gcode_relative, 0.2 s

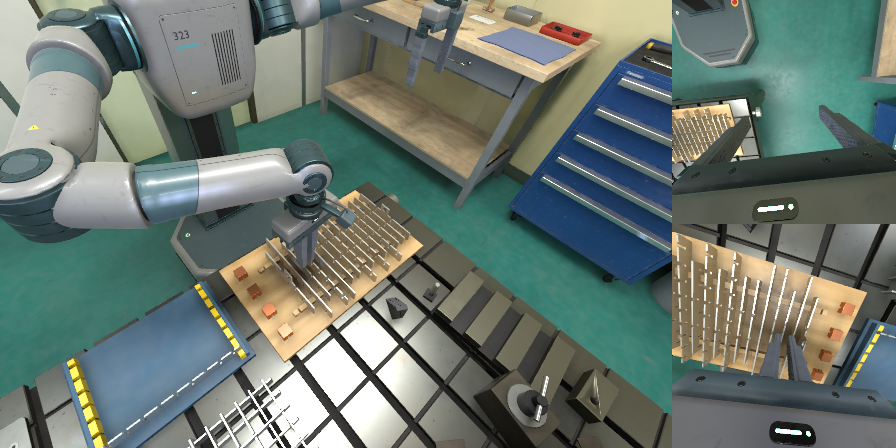R 624 -105 91, 0 -1 -100, 8 -100 1, 13. L 480 450 300, 0 0 -100, 0 100 0, 128. Base. Camera 907 -340 662, -42 48 -77, 69 72 8

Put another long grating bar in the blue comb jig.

T1 G91 G1 X-1.6 Y10.4 Z-9.8 A0.4 B0.0 C-2.7 S12.6
